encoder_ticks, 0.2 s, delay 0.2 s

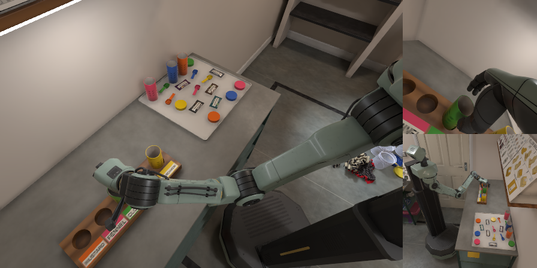R joints -86 40 87 -35 -93 38, 238 692 136, 14 10 -98, 81 56 17, 73, tips 19 10 149, 31 102 150, 8 102 150, -14 48 80. Torso joints 534. Base. Camera -76 526 822, 52 -20 -83, -31 -95 4
1066,2506,3043,1650,988,2485,73,19,10,149,31,102,150,8,102,150,-14,48,80,534,0,0,2048

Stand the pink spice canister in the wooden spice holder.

1131,2544,3089,1622,923,2445,73,19,10,149,31,103,150,8,102,150,-14,48,80,534,0,0,2048
